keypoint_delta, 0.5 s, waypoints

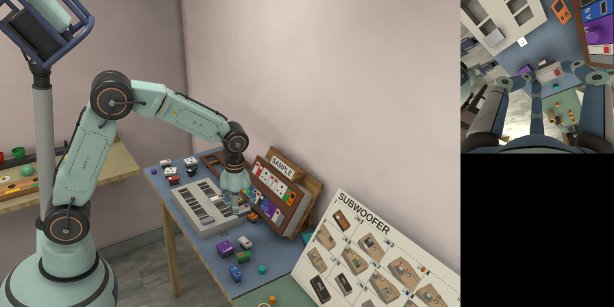R -1 796 1004, 1 100 0, 86 -1 -51, 31, tips 0 -10 147, 43 26 146, -9 4 147. Base. Camera 1735, -1 51 86, 100 2 0

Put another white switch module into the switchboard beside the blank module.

R390521556511500493485501508t500508496i480487496m510498496 B500500500
